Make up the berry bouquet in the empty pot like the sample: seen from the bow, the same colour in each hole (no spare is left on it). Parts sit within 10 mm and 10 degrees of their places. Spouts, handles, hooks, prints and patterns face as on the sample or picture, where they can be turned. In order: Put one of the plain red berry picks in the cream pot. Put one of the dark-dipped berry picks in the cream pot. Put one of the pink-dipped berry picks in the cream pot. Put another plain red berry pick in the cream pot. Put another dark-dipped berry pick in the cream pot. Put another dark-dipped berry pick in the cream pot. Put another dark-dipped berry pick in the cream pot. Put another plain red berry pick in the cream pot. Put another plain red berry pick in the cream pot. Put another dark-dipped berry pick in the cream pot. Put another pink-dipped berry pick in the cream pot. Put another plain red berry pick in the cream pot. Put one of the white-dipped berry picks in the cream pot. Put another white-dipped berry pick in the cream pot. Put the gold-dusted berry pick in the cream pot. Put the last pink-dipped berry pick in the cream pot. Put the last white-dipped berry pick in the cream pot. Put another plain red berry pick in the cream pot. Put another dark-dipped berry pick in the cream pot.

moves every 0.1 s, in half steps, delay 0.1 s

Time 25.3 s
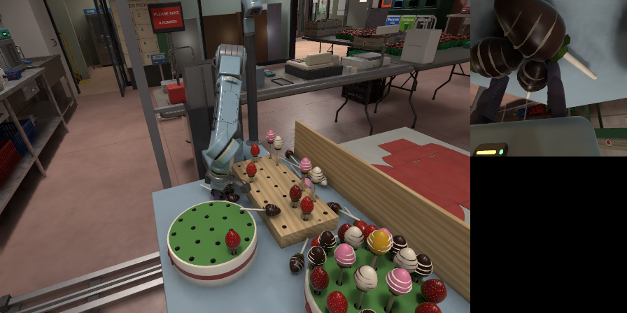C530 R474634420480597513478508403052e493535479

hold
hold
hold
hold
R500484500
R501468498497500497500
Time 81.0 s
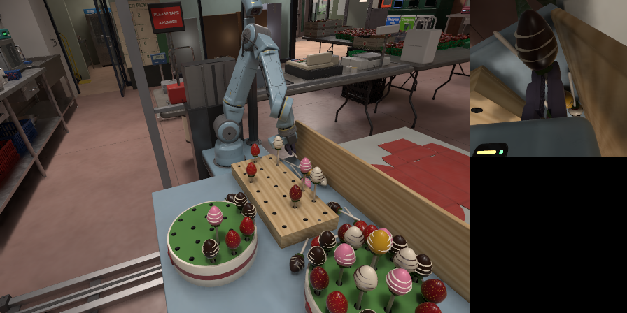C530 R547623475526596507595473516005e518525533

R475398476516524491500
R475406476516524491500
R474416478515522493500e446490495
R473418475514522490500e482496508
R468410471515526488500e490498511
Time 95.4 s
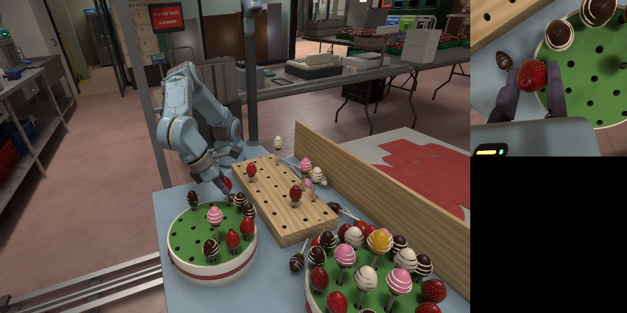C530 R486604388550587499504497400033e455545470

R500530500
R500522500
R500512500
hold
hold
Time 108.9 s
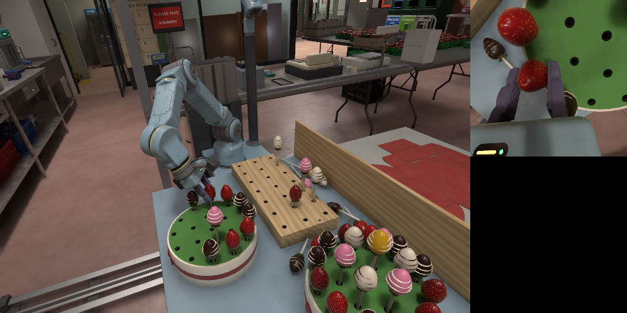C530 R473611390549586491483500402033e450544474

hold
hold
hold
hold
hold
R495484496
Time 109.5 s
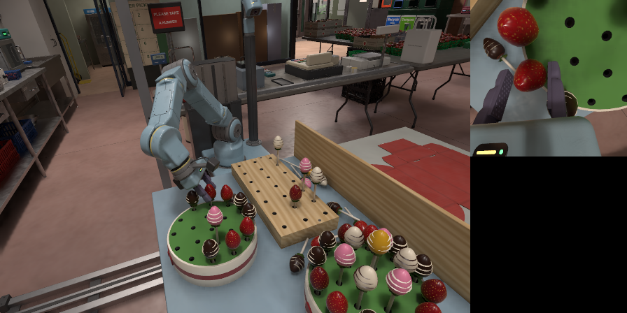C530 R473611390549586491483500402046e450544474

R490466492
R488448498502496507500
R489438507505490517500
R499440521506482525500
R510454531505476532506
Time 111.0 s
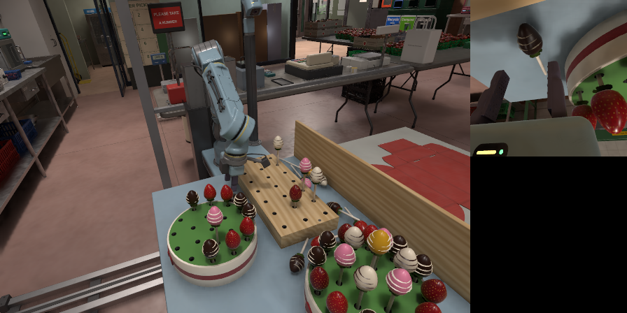C530 R489620411486599495534500406052e474532483

R502520501
hold
R500500500500500500500
hold
R498502499
R496512499
R494524498
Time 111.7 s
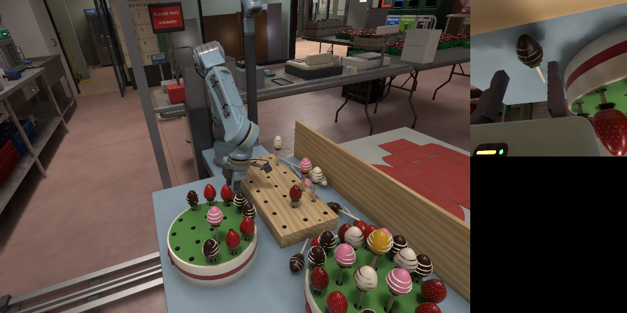C530 R490624411484599494537500407052e475533482

R494536498e492512482
R494542498e491514478
R494534500
R496524505
R495514509
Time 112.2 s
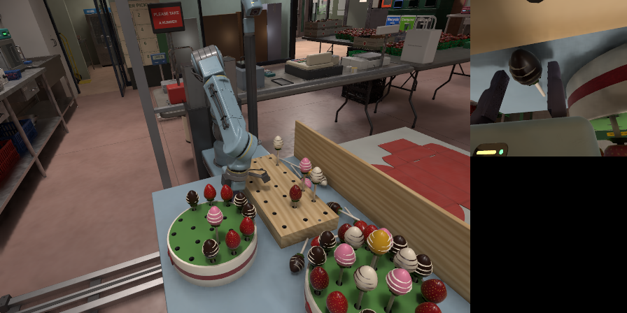C530 R488633410484599494536500407052e474535477

R495508509
hold
R499500502
hold
R500500500500500500481
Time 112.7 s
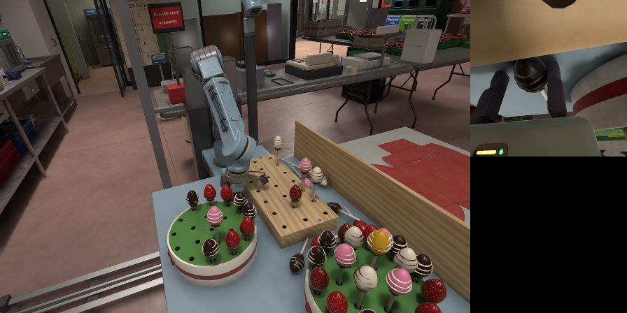C530 R487635412484599494536500407052e474535478

hold
hold
hold
hold
hold
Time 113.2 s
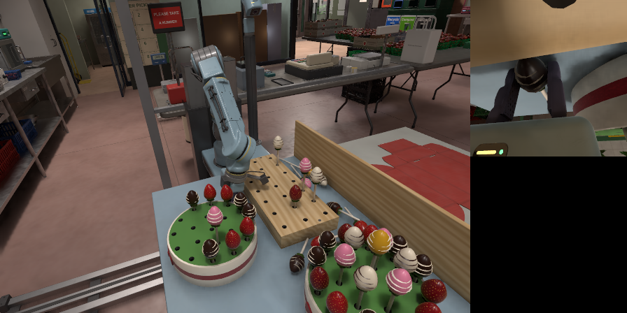C530 R487635412484599494536500407034e474535478

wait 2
R500482500500502500500
R498460499501504498500
R494438498500510489500
R489422494499520480500
R485410490496528471500
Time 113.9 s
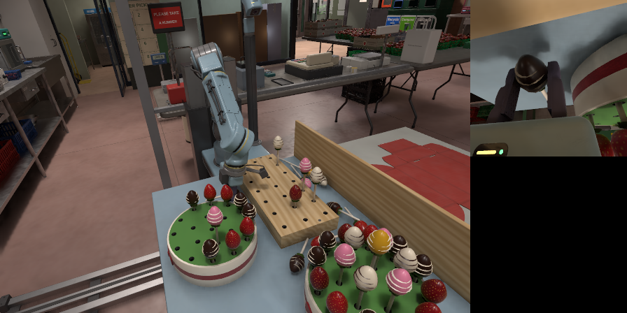C530 R487627412487599494533499405034e473533482

R481404482494530466500e466482541
R479404475490530462500e463488536
R480408467487528461500e467492526
R480414456486526458500
R477418447484526456500
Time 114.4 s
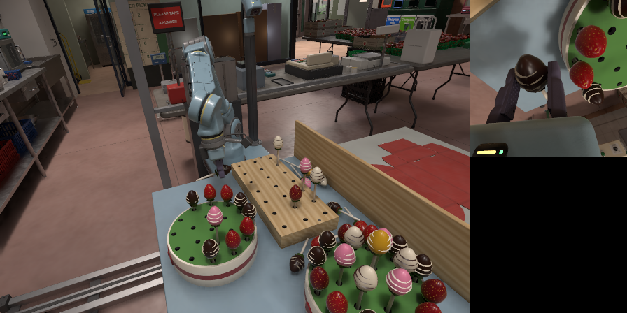C530 R482601406517598486503486401034e465528492

R479430437485524454500
R478438426486520452500
R479454418491518450500
R479468411493516449500
R479484407493514449500e438568432
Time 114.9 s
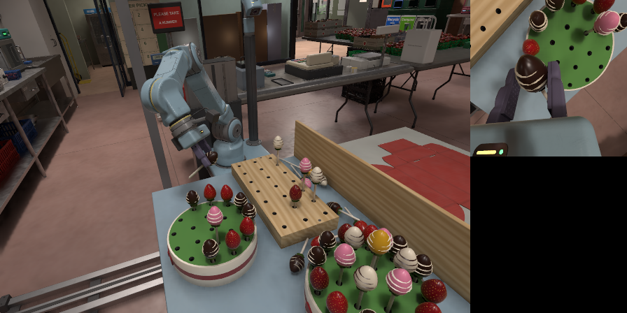C530 R475582388552579467473479406034e453534486

R480496403493514449500e440580427
R480512405495514449500e448588427
R481524408495514449500
R483536413491514450500
R485544420488514453500
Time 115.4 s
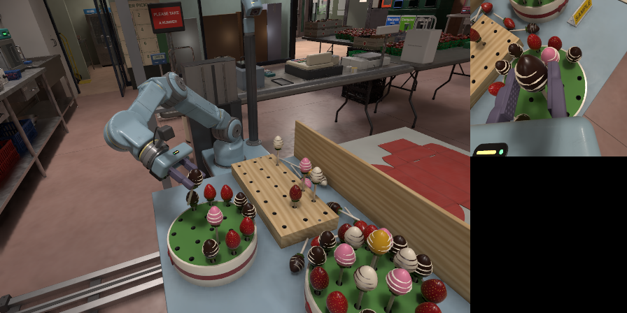C530 R469581363577546455453493412034e439556467

R485550431488512464500
R488556440489508477500
R494550457493504489500
R498540476
R499520491
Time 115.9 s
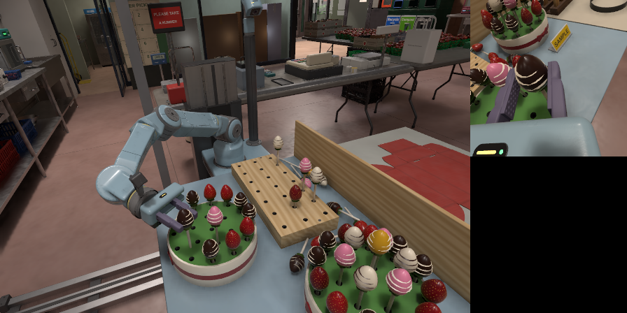C530 R465594345582518445444500417034e433578454

hold
hold
R500506500499500497500
R498510499
R498514499499500497500
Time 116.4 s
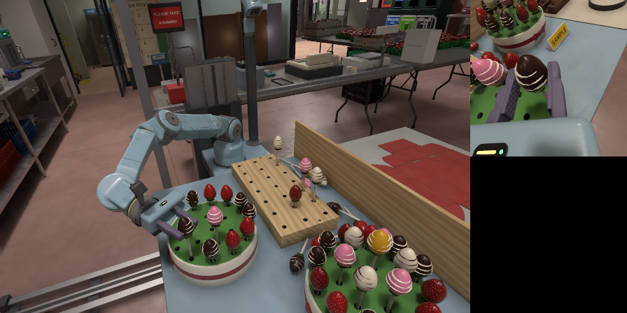C530 R465596344582517445444499417034e433580453

R500516500
R500526500
R500530500
R500534500
R500536500
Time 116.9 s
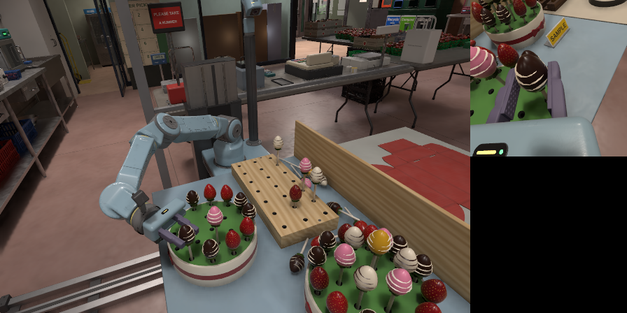C530 R465602344582516445444500417034e431583453

R500532500
R500524500
hold
hold
hold
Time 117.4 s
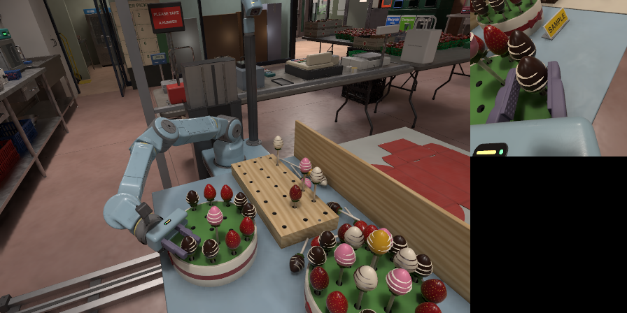C530 R465609344582515445444500417034e430586452

R500500500500500500513
hold
hold
hold
hold
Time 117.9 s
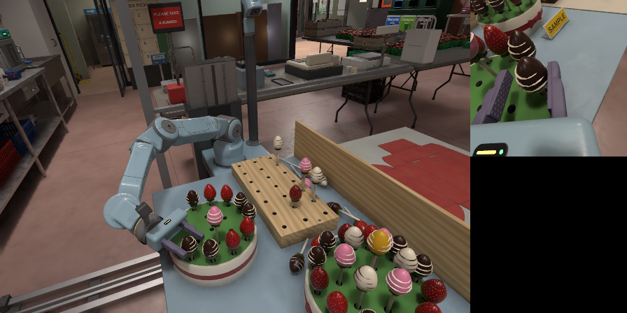C530 R465609344582516445444499417047e430586452

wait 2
Re508494496
Re517486495
Re521482495
Re521484495
Re522486493
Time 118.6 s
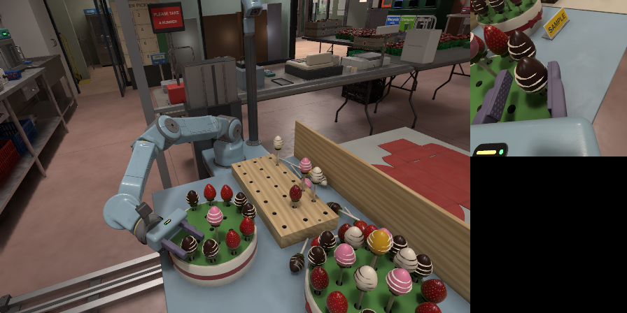C530 R465609344582516445444500417047e433584452

Re522486493
Re524486494
Re524488494
R500498500e522490493
Re512496496
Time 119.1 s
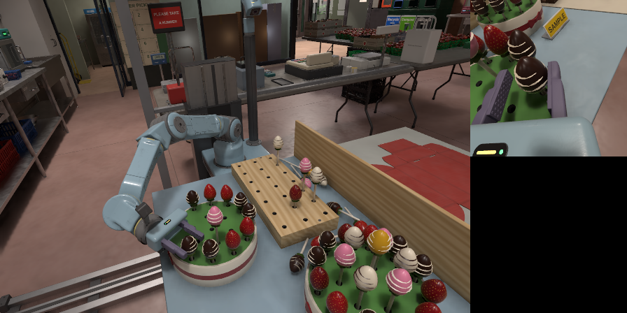C530 R465610344582516445444500417047e439580450

hold
hold
hold
R487490500
R478478502
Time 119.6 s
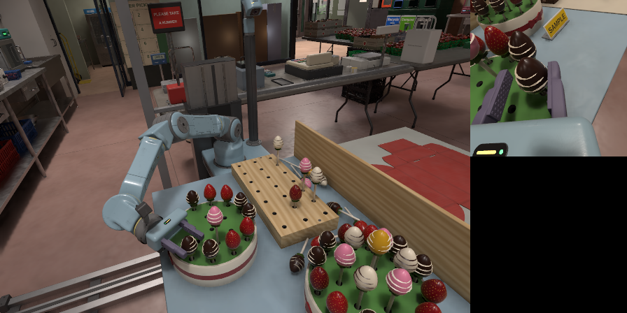C530 R465609344582516445444500417047e440580450

R476466513
R484458526502500501500
R500448545504500501500
R521444563506498502500
R547450575
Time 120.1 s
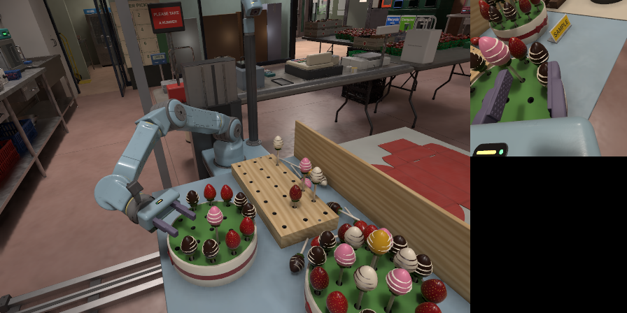C530 R462598352582517445444501417047e439571455

R569462579504498500505
R582474579505498498500
R589484576504498500500
R593494571504496501500
R598498570503496503500
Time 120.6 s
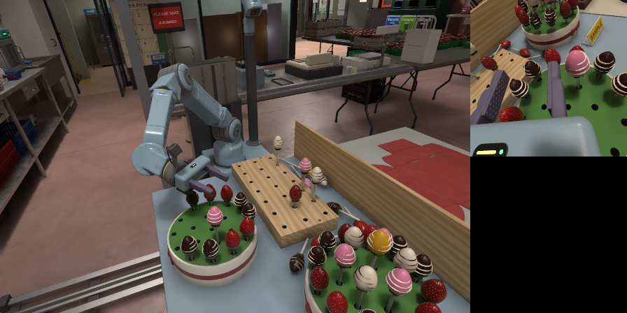C530 R482589373583519447446504416052e446546473

R595504567504496506500
R598506568505496510500
R597508566504494512500
R597508568505492515500
R594510569506492519500e547468541
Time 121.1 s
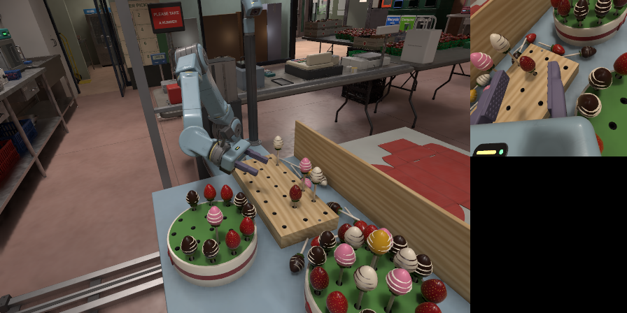C530 R510591392583528452449503414052e460533485

R591512570507492522500
R579516568506490524500
R568518559506490525500
R548520537506492519500
R531518516
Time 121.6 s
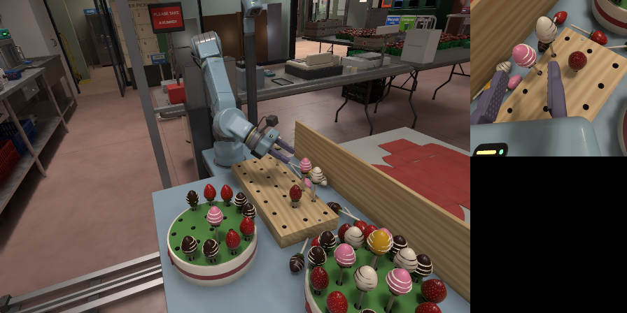C530 R532595409579548461456497410052e473526495

R513512505501498503500
hold
R502500501
hold
R503500499
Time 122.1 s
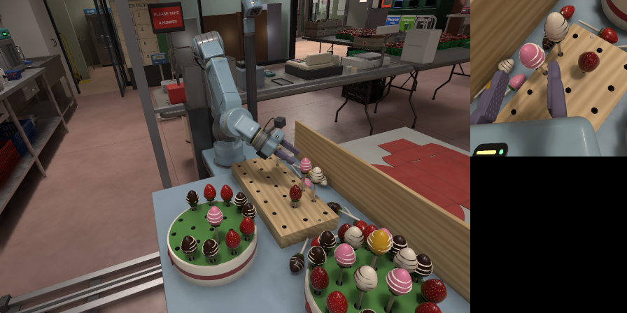C530 R535597410578550462458497409052e474526495

R511504493502500501500
R524510487
R529520485
R530526488502500501500
R522524491
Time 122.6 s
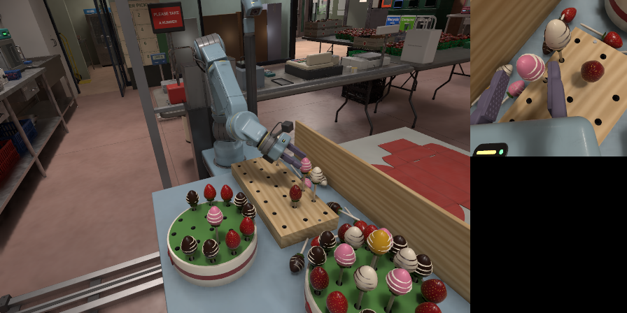C530 R540600408578551463458498409052e475527491

R516522497
R510516502
R507508505
hold
hold
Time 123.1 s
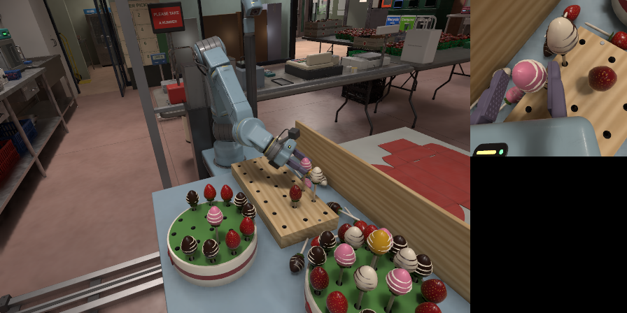C530 R543604408578551463458498409052e476530487

hold
R500500500500500500481
hold
hold
hold
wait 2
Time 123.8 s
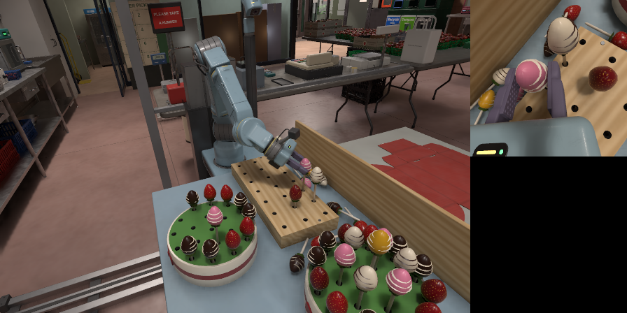C530 R543604408578551463458498409034e476529487

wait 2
R500496500
R500490500
R500480500
R500470500
R499456502
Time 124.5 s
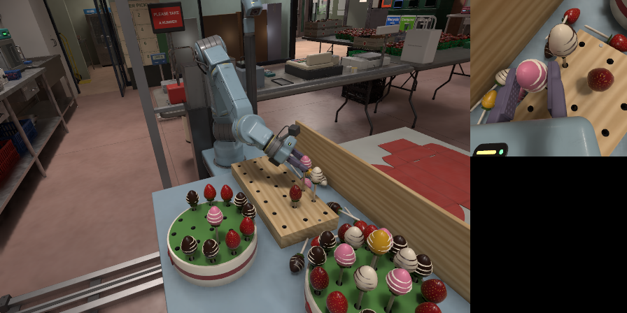C530 R543601407578551463458498409034e477529488

R497444501
R487446500
R472450494500502500500
R448448489499504497500
R427446484497504497500
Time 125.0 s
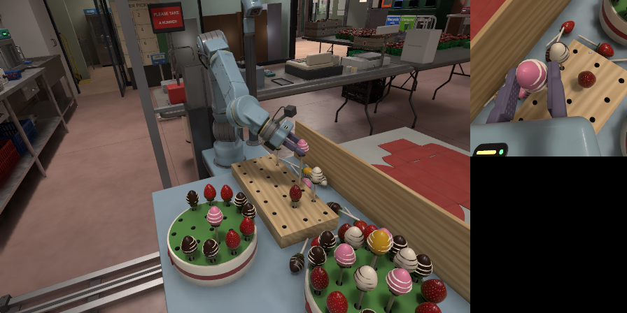C530 R539587407577551462457498410034e478525496

R412446474496504499500
R407450468498504499500
R406456461
R402458453498504499500
R403466445498506499500e461516468
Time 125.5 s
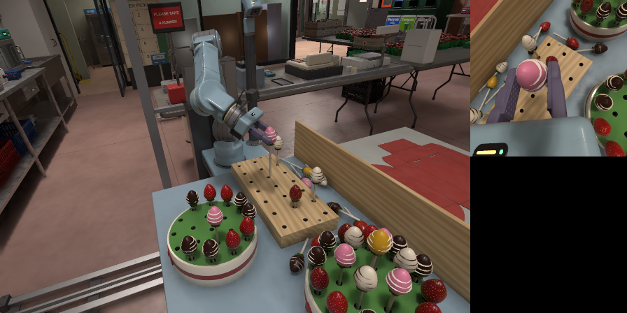C530 R514573398577549459454497411034e473524499

R409472445
R410486439500506500500
R415500436500508500500
R431522445500508500500
R448542455500508500500
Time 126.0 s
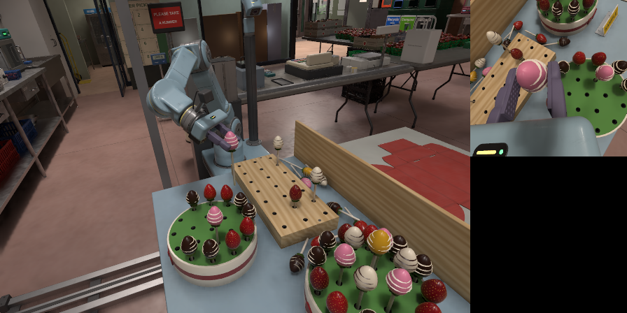C530 R489569382574549454449497414034e462531488

R471560468502508501500
R485572477501506503500
R494562487499504502500
R498542495
R500520500500502500500
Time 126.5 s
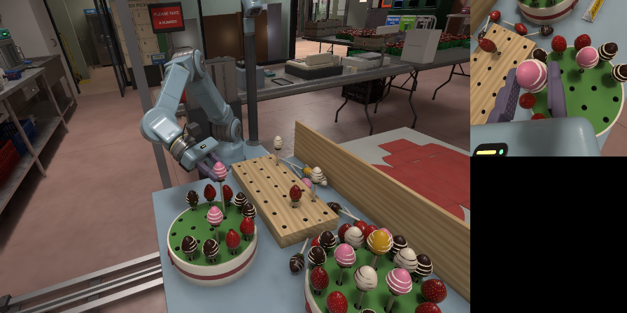C530 R483585376571550450444497417034e458537480

hold
hold
hold
R500500500502500501500
R500502500503500499500
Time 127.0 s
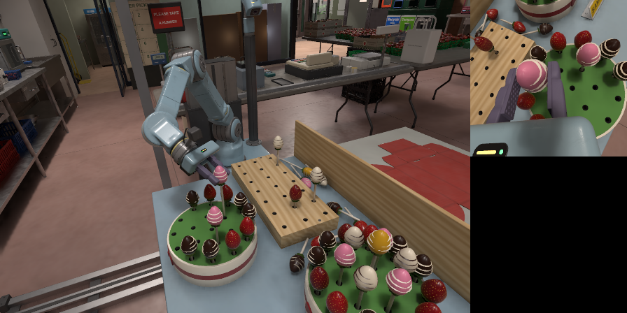C530 R483587376571550450444497417034e457537479

R498506499505500498500
R498508499
R500510500
R500512500
R498512499
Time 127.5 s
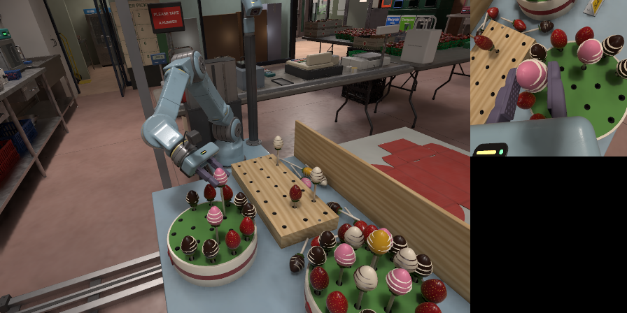C530 R482589376571551451444500417034e457538478

R500512500
R500512500
R500510500
R500510500
R500512500
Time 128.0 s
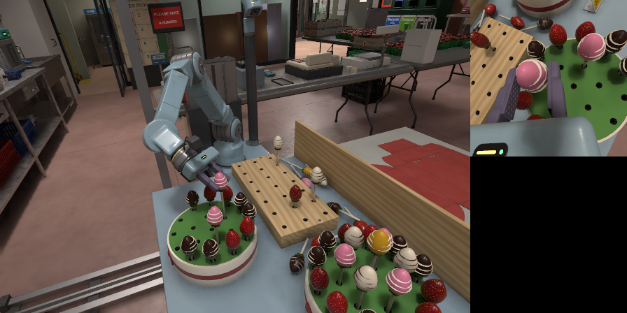C530 R482592376571551451444499417034e457538478

R500512500
R500510500
R500510500
R500512500
R500510500
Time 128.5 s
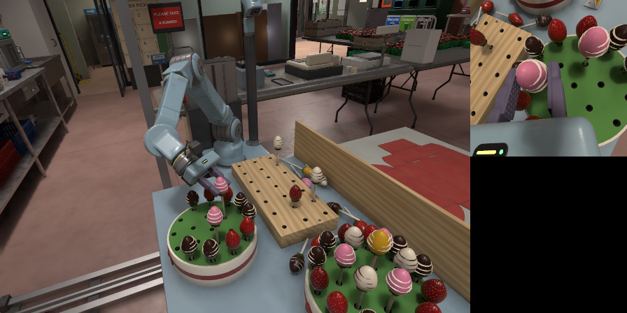C530 R482595376571551451444499417033e456539477

R500510500
R500512500
R500512500
R500512500
R500512500
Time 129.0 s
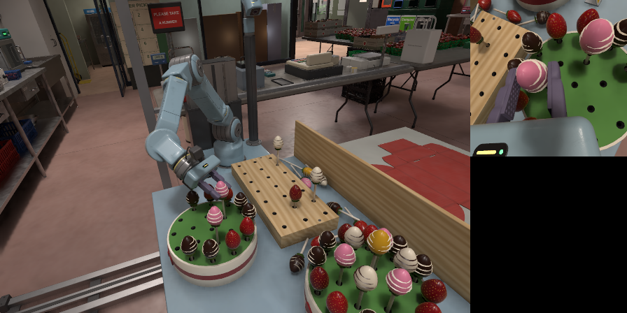C530 R482598376571551451444500417033e456540476

R500510500
R500506500
hold
hold
hold
R500498500500500500513
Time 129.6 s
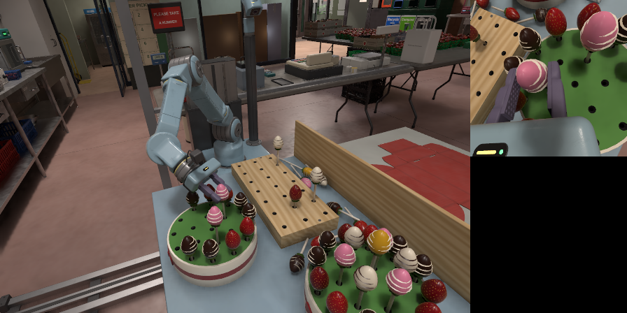C530 R482600376571551451444500417033e455541475

hold
R500500500
hold
hold
hold
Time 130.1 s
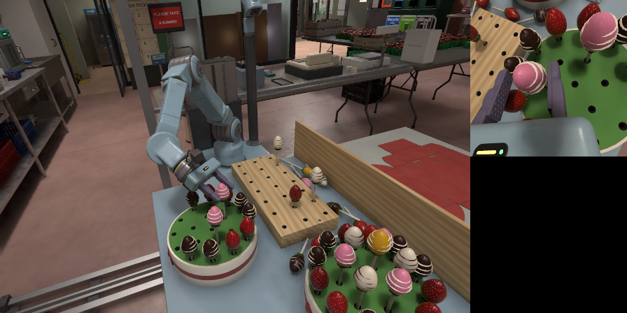C530 R482600376571551451444500417047e455540475

R490488498
R483474500
R481458506
R489448513498498499500
R506446517495492496500
